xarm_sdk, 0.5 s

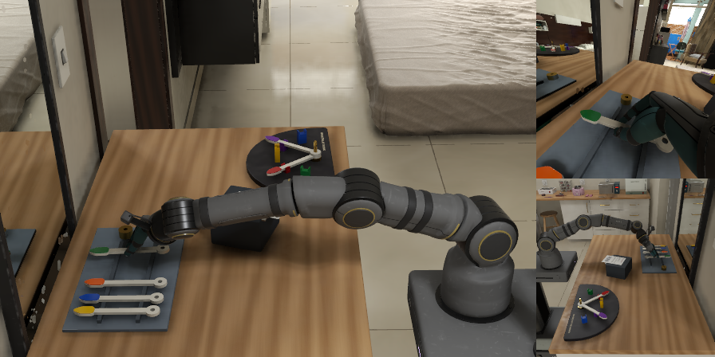R 733 -57 880, 62 0 -79, -1 -100 0, 0, tips 13 31 104, 13 51 105, 6 37 57. Base. Camera 402 1337 1852, 3 -86 -50, -100 -2 -3
arm.set_servo_cartesian([732.7, -57.5, 880.2, -179.9, -38.0, -0.4])
arm.set_gripper_position(1)
arm.move_thumb(12.6, 31.1, 104.2)
arm.move_index(13.3, 50.9, 105.1)
arm.move_middle(5.6, 36.9, 56.9)
base.move(0.0, 0.0, 0.0)

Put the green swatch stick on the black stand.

arm.set_servo_cartesian([732.4, -56.9, 892.1, -179.9, -37.9, -0.3])
arm.set_gripper_position(0)
arm.move_thumb(13.7, 41.3, 100.6)
arm.move_index(14.9, 40.6, 101.6)
arm.move_middle(5.7, 36.9, 53.8)
base.move(0.0, 0.2, 0.0)
